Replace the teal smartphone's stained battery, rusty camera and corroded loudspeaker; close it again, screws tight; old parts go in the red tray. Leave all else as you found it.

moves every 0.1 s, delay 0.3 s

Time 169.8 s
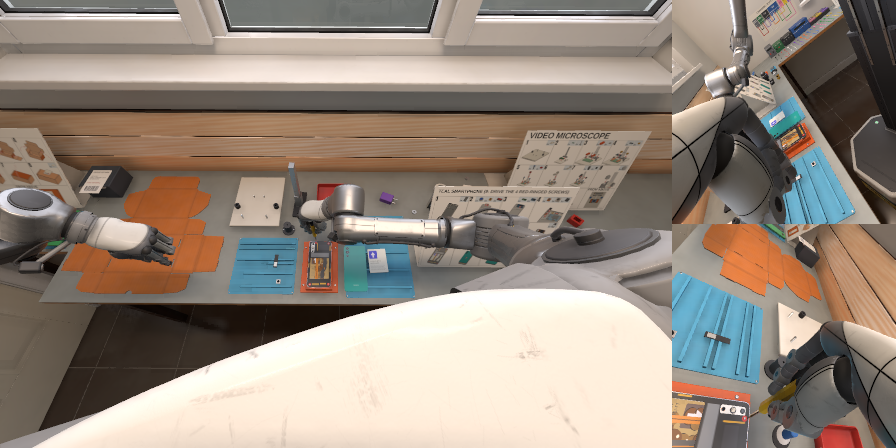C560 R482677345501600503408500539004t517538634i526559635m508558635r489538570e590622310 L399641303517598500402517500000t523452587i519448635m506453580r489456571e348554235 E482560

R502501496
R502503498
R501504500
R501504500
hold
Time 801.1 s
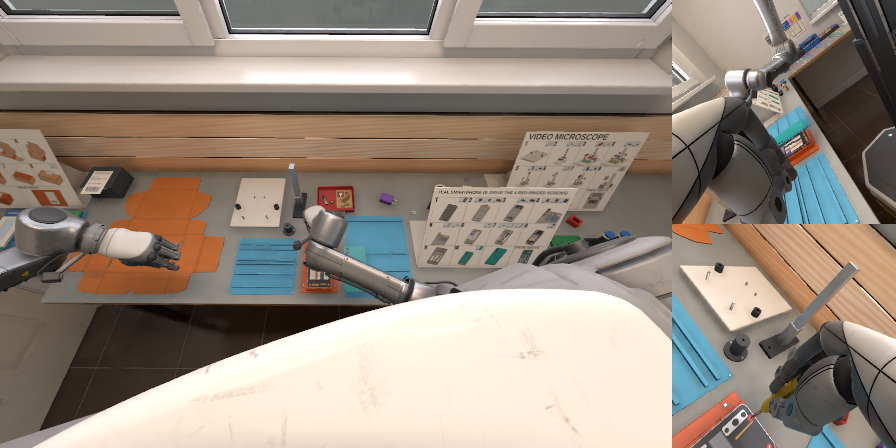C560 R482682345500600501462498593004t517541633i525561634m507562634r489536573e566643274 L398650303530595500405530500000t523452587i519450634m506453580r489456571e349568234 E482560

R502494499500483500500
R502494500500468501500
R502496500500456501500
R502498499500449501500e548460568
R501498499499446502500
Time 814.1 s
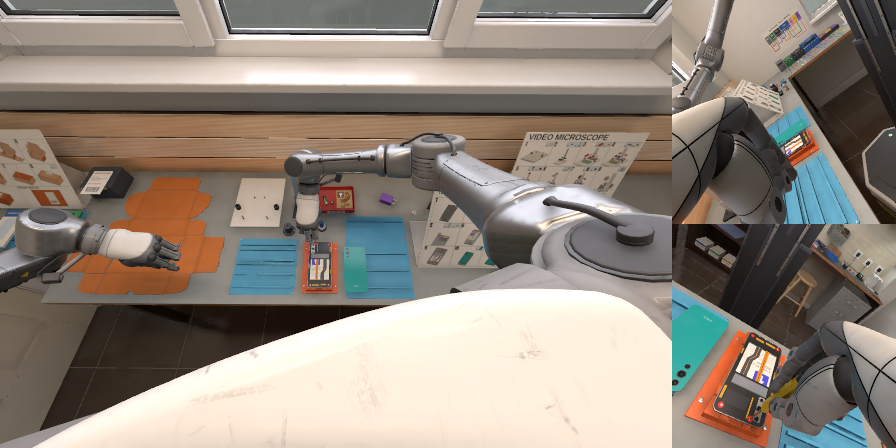C560 R482682344500600496469496405004t517542633i525561634m507562634r489536573e560598340 L398650302530595500405530500000t523452587i519450634m506453580r489456571e349568233 E482560

R503501499501547501500
R502501498501542501500
R501502498501539501500
R501502498501538500500
R501502498501541500500
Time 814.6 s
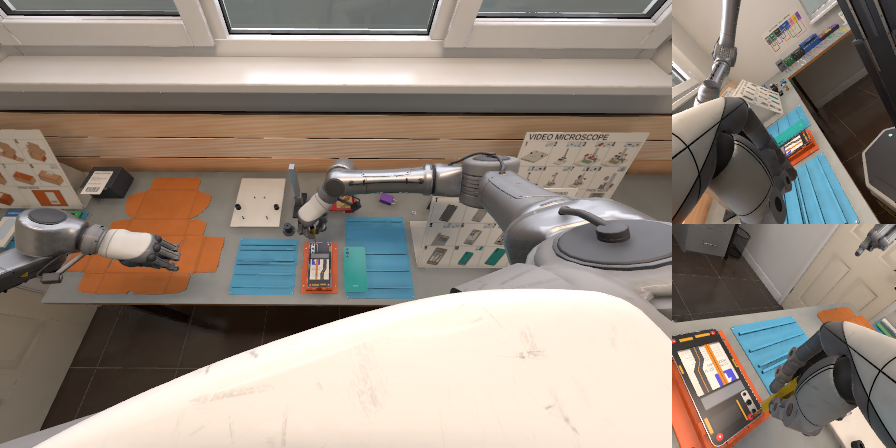C560 R482682345498600498408498462004t517541633i525561634m507562634r489536573e584604331 L398650303530595500405530500000t523452587i519450634m506453580r489456571e349568233 E482560

R501502497501545500500
R501501498501549500500
R501502498501552499500
R501502499501548499500
R502502499501539498500
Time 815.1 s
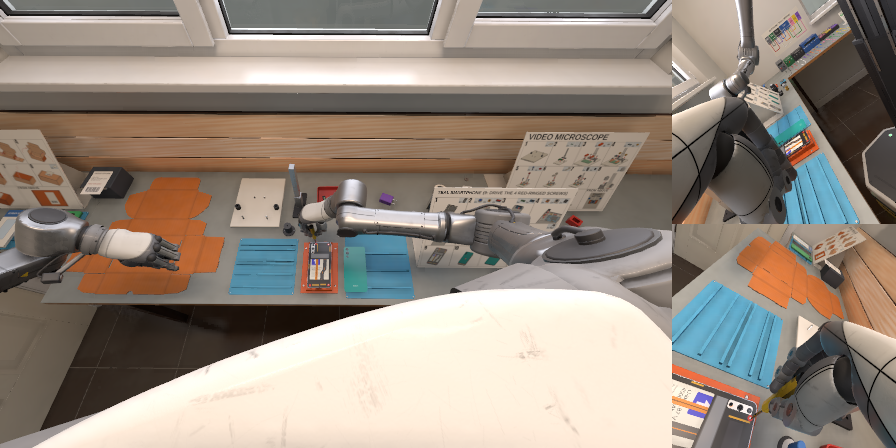C560 R482682345498600499407498537004t517541633i525561634m507562634r489536573e588626304 L398650303530595500405530500000t523452587i519450634m506453580r489456571e349568233 E482560

R502502499501525498500
R502502499501511499500
R502502499
hold
hold
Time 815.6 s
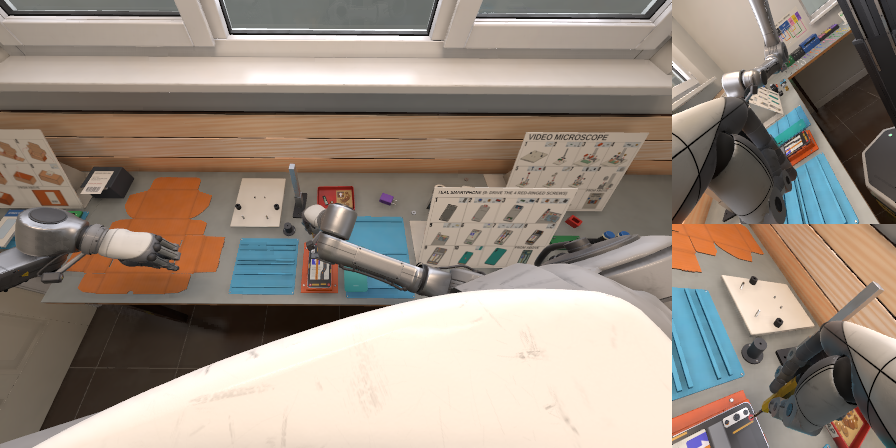C560 R483682345499600500442499581004t517541633i525561634m507562634r489536573e576640283 L398650303530595500405530500000t523452587i519450634m506453580r489456571e350568234 E482560

R501497499
R501495499
R501493500
R501493500
R501494499
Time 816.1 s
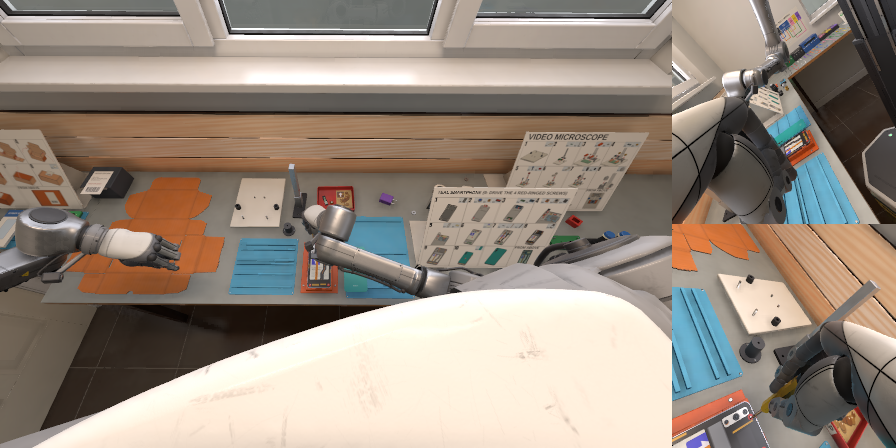C560 R482681345499600501442499582004t517541633i525561634m507562634r489536573e575640282 L398650303530595500405530500000t523452587i519450634m506453580r489456571e349568233 E482560

hold
hold
hold
R501499500500495500500
R501499500500487500500
R502499500500473501500
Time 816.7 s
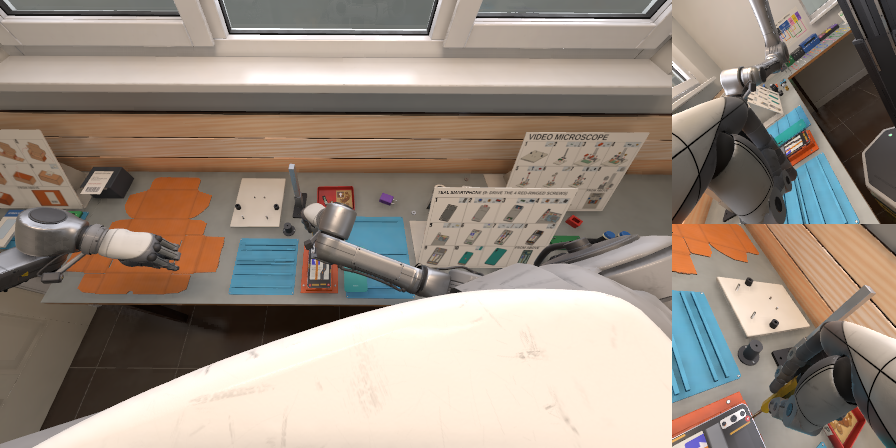C560 R482679344499600501442499581004t517541633i525561634m507562634r489536573e575640282 L398650303530595500405530500000t523452587i519450634m506453580r489456571e349568233 E482560

R502499499500461501500
R502498499499453501500
R501499499499449501500
R502499500498448501500
R502498500498448501500
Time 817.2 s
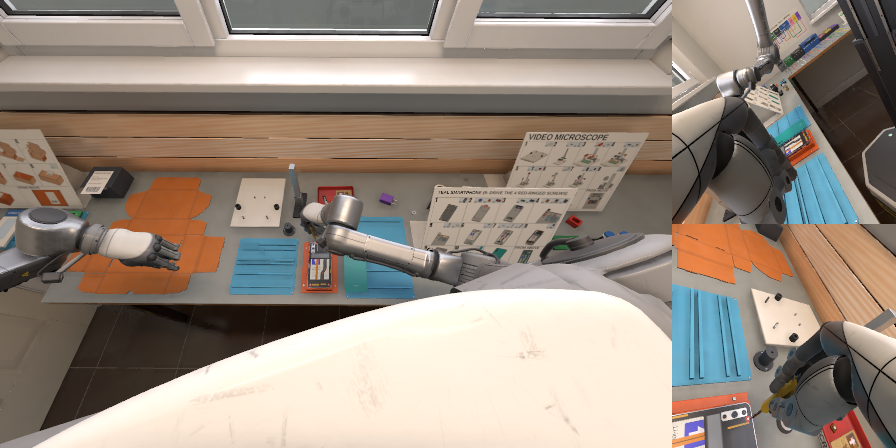C560 R482679344500600501413499549004t517541633i525561634m507562634r489536573e587629301 L398650303530595500405530500000t523452587i519450634m506453580r489456571e349568233 E482560

R502497501498448501500e477444562
R502497500498447501500
R500497499498447501500
R499496498498447500500
R500497498498447499500
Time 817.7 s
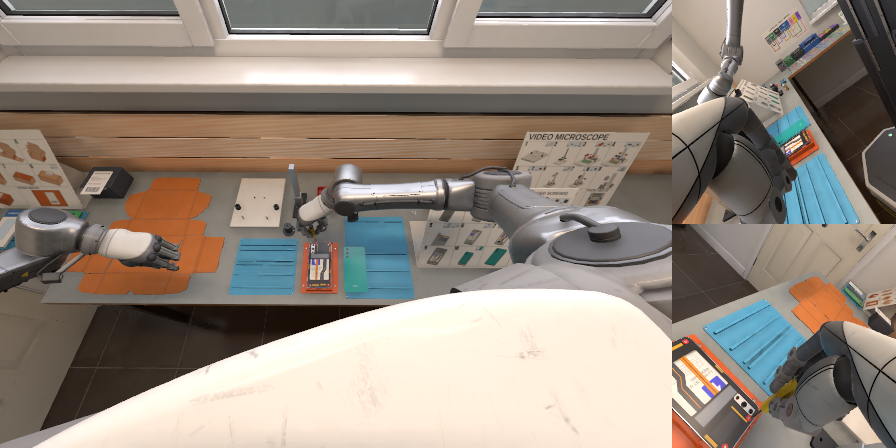C560 R483680344499600500409500459004t517542633i525561634m507562634r489536573e582601333 L398650302530595500405530500000t523452587i519450634m506453580r489456571e349568233 E482560

R500498498498447499500
R500498498499447499500
R500498498500447499500
R501498498500449499500
R501499499500454499500e455492500
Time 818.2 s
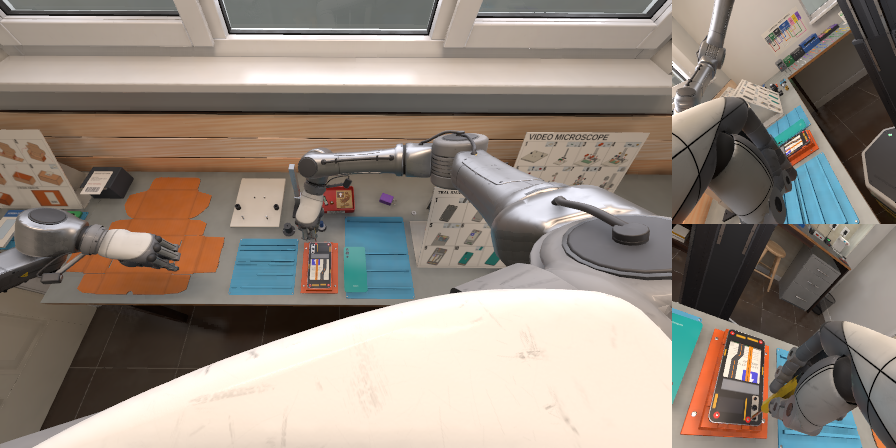C560 R483679344500600498480498402004t517541633i525561634m507562634r489536573e556595342 L398650302530595500405530500000t523452587i519450634m506453580r489456571e349568233 E482560

R501499499500465499500
R501499499500477499500
R501499498500488499500
hold
hold
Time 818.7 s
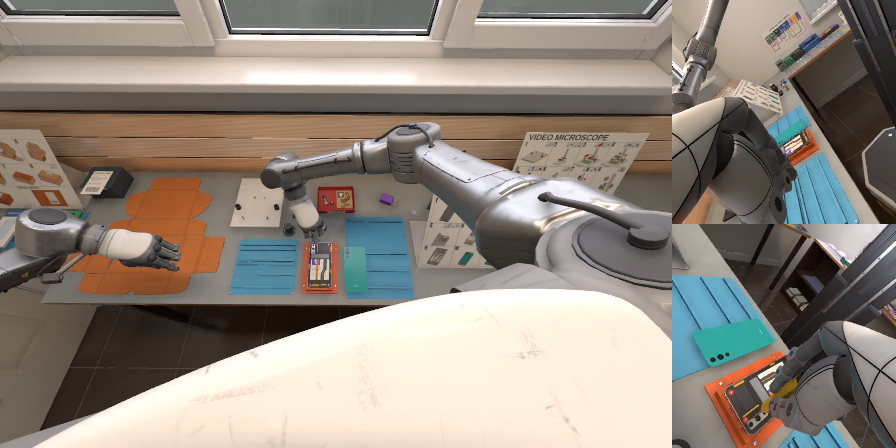C560 R483679344501600498554498416004t517541633i525561634m507562634r489536573e539592342 L399650302530595500405530500000t523452587i519450634m506453580r489456571e350568233 E482560

hold
R501499501500500498500
R501499502499500498500
R501501501499500498500
R501504500
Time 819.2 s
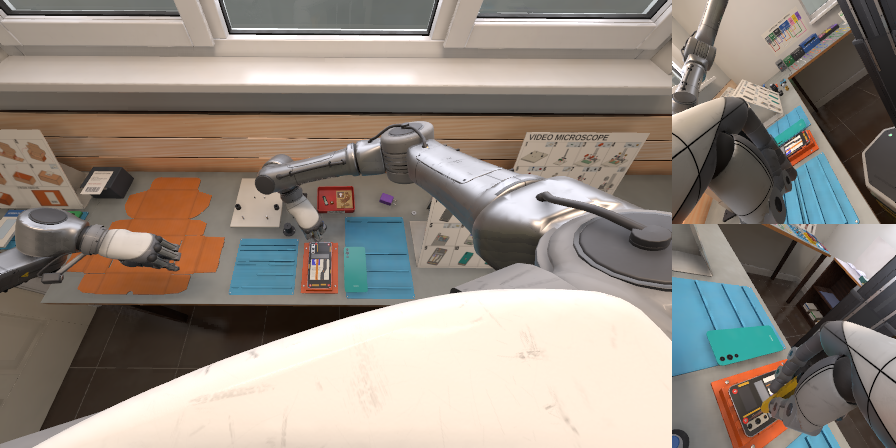C560 R483679344502600498560497420004t517542633i525561634m507562634r489536573e537592342 L399650302530595500405530500000t523452587i519450634m506453580r489456571e350568233 E482560

R502505499
R502504499
hold
hold
hold
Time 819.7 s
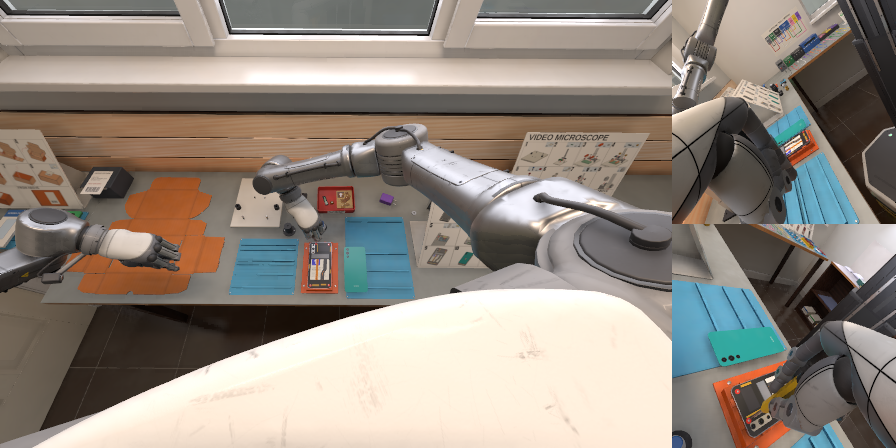C560 R483681344505600497560495420004t517541633i525561634m507562634r489536573e535593341 L399650302530595500405530500000t523452587i519450634m506453580r489456571e350568233 E482560

R500499499
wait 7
R501500499
R501501499
R501502499
R501502499
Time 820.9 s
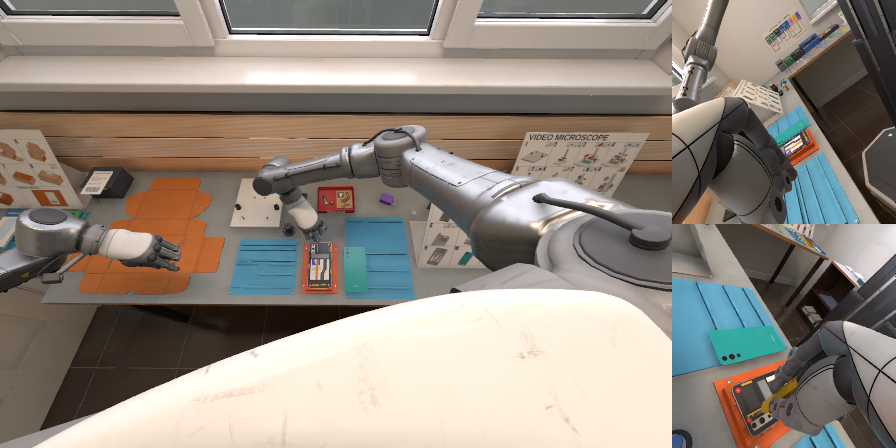C560 R482681344505600497560495420004t517541633i525561634m507562634r489536573e535593341 L399650302530595500405530500000t523452587i519450634m506453580r489456571e350568233 E482560

hold
R502501499500505501500
R502501499500514501500
R502500500500526500500
R502501500500537500500
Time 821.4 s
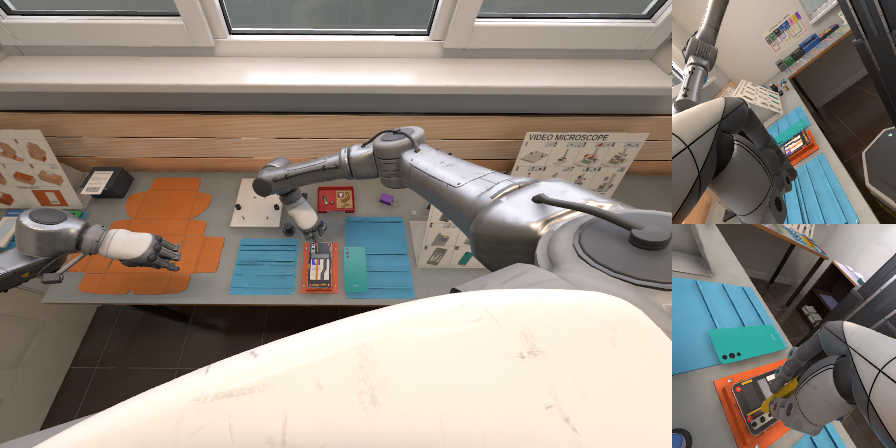C560 R482682344505600497560495420004t517542633i525561634m507562634r489536573e534594341 L399650303530595500405530500000t523452587i519450634m506453580r489456571e350568233 E482560

R503501499500544500500
R503501499500547501500
R503501499501548501500
R503501500501548501500
R503501499501547501500
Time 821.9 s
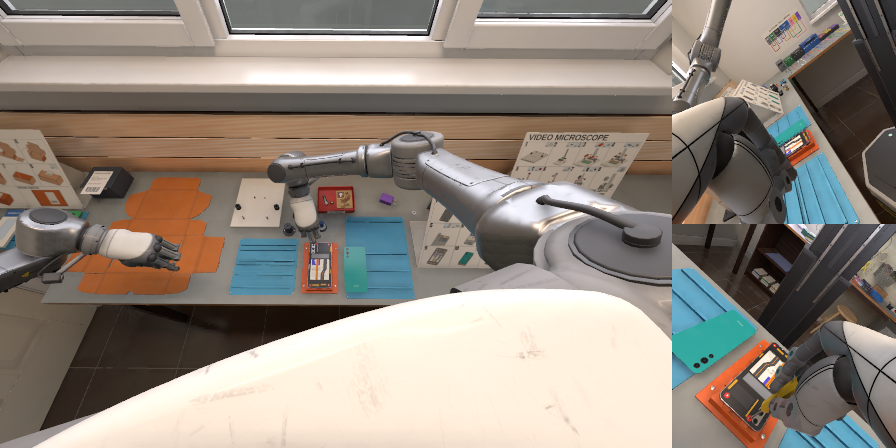C560 R482682344503600496505496400004t517542633i525561634m507562634r489536573e551597341 L399650303530595500405530500000t523452587i519450634m506453580r489456571e350568233 E482560

R503501499501547500500
R503501499501542501500
R502501499500532501500
R502501499500520501500
hold
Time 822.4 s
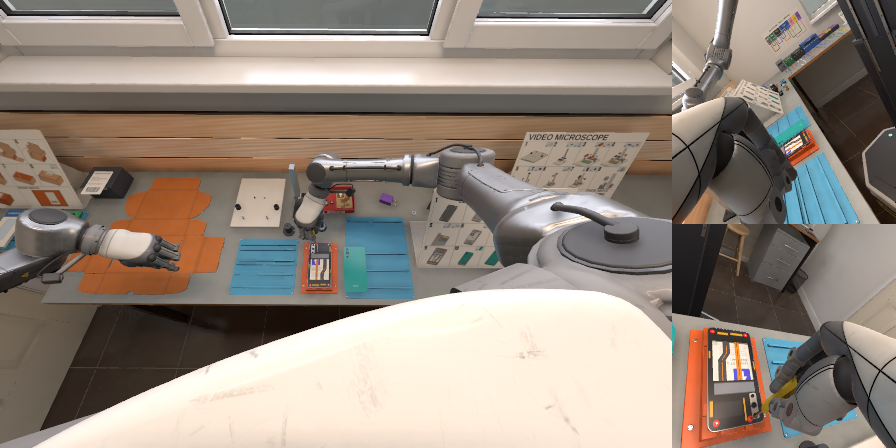C560 R482682344501600497429498430004t517542633i525561634m507562634r489536573e575603335 L398650303530595500405530500000t523452587i519450634m506453580r489456571e349568233 E482560

hold
hold
R502497499
R502495499
R502493500
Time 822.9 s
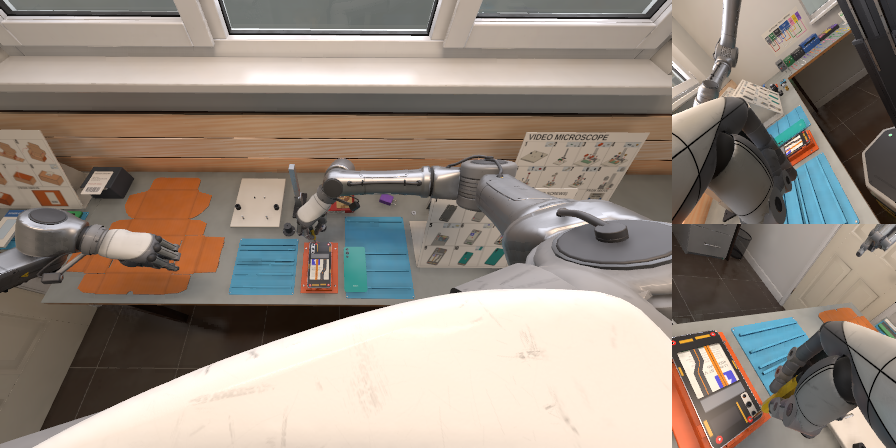C560 R482682344499600497414498449004t517542633i525561634m507562634r489536573e580604332 L398650303530595500405530500000t523452587i519450634m506453580r489456571e349568233 E482560

R502492499
R501494499
hold
hold
hold
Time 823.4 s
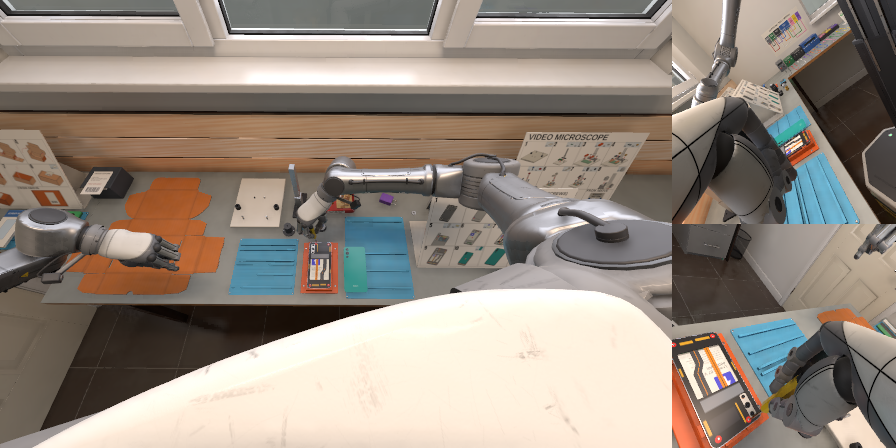C560 R482680344499600498414498449004t517542633i525561634m507562634r489536573e581603332 L398650302530595500405530500000t523452587i519450634m506453580r489456571e349568233 E482560

R501499499500494500500
R501499499500486500500
R501499499500473500500
R501499499499461500500
R500498499499452500500
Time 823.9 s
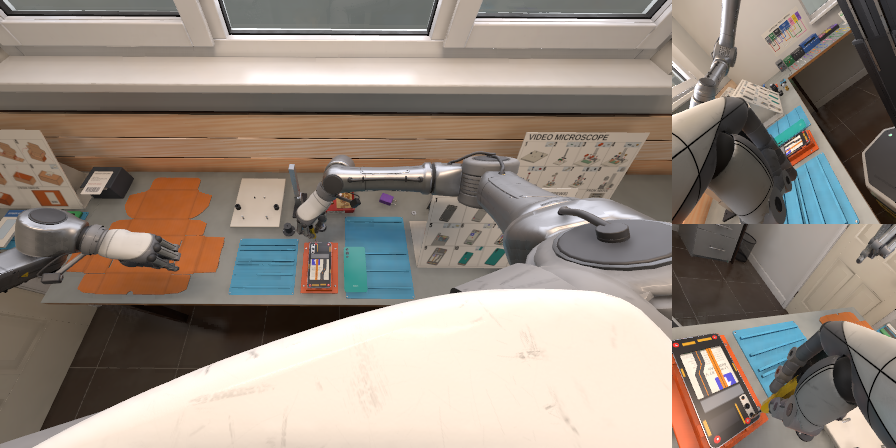C560 R482679344499600497419498441004t517542633i525561634m507562634r489536573e579602334 L398650303530595500405530500000t523452587i519450634m506453580r489456571e349568233 E482560

R500498499499449499500
R500498498500447499500
R501498498500447499500
R501498498500449499500e447489503
R501498498500453498500
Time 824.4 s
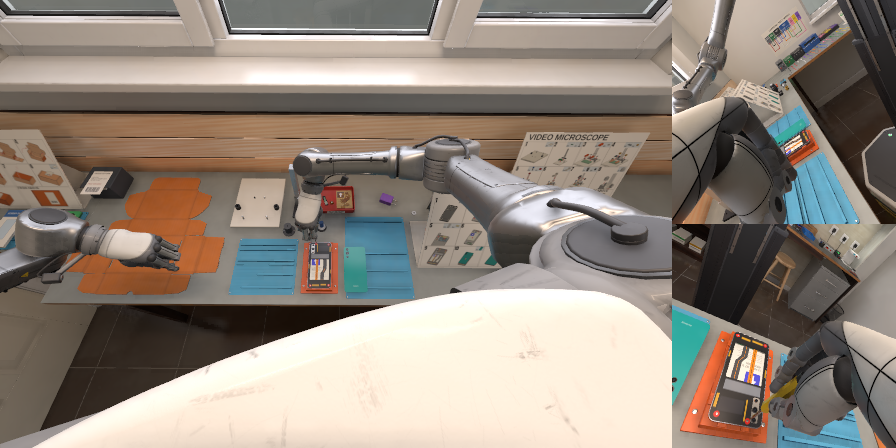C560 R482679344501600497479497402004t517542633i525561635m507562634r489536573e561598340 L398650302530595500405530500000t523452587i519450634m506453580r489456571e349568233 E482560

R502498499500464498500
R502499499500477499500
R502499500501489499500
hold
hold
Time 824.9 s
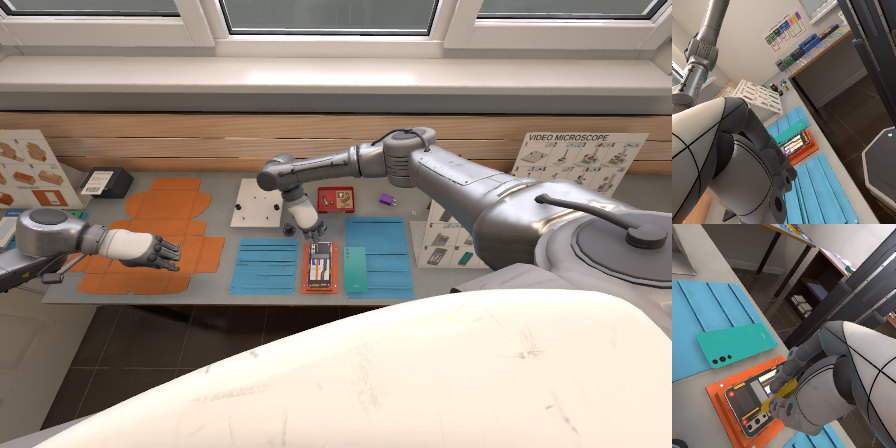C560 R483679343504600498555496416004t517542633i525561635m507562634r489536573e540594341 L399651302530595500405530500000t523452587i519450634m506453580r489456571e350568233 E482560

R501499499500500500500
hold
hold
R502500501499500500500
R502500502498500501500
R501501502
